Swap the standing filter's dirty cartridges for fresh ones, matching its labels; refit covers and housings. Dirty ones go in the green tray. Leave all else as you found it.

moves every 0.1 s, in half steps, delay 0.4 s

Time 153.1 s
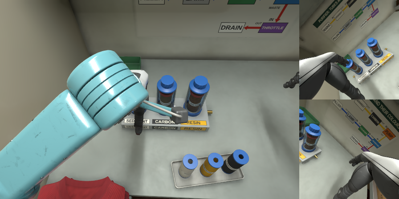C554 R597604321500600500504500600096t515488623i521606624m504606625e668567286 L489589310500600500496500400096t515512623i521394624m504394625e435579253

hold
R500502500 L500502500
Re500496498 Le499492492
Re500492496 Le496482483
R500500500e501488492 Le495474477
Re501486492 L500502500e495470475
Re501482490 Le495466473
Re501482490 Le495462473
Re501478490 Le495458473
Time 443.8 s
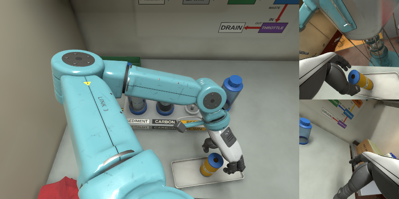C554 R625604285500600500554500584096t515488623i521606624m504606625e666556215 L542634291500600500434500575057t515488624i521417625m504416625e461567312

Lt502471491i499520495m500511498
Lt503470490i499523494m500511497
Li499524494m500512497
Lt503470490
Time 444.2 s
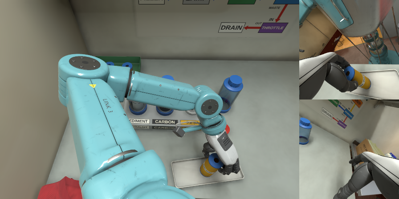C554 R625604285500600500554500584096t515488623i521606624m504606625e666556215 L542640292500600500434500575038t515478624i521425625m504424625e462569312

L500500500
L500488500
L500474502500498500500
L501448508500490500500e482474496
L497428522500480500500e475464491
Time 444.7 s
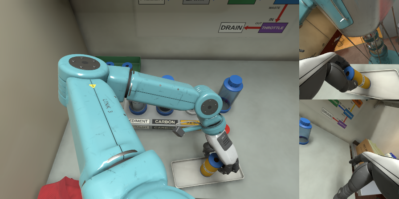C554 R625604285500600500554500584096t515488623i521606624m504606625e666556215 L542640292500600500434500575036t515477624i521426625m504426624e462569312

L496424548500472500500
L495432576500466500500
L492448596500462500500
L491466604500462500500
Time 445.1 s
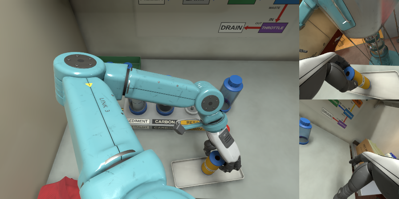C554 R625604285500600500554500584096t515488623i521606624m504606625e666556215 L542634293500600500431500573036t515478624i521426625m503426624e460567312

L491480608500464500500
L490490612500464500500
L490500612500464500500
L491508608502464500500e515498510
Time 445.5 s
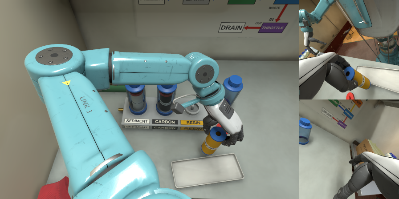C554 R625604285500600500554500584096t515488623i521606624m504606625e666556215 L541620307500600500416500554036t515478624i521426625m503426624e454561309

L492514600502466500500e519498512
L493518586502470500500
L495518560502478500500
L498514536502486500500
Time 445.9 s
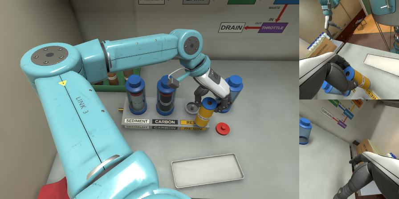C554 R625604285500600500554500584096t515488623i521606624m504606625e666556215 L539618330500600499405501530036t515478624i521426625m503426624e454560309

L498508516
hold
hold
hold
